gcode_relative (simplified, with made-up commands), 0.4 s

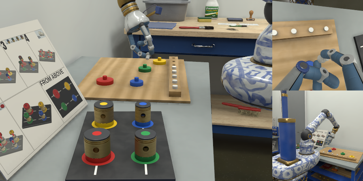R 480 9 137, -47 24 -85, 49 87 -3, 25, tips 0 29 102, 14 8 147, -15 8 148. Base. Camera 314 1125 399, 18 -92 -34, -98 -19 0

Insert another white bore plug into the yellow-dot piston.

G91 G1 X25.8 Y85.7 Z-4.3 A11.0 B-11.5 C8.5 S10.1
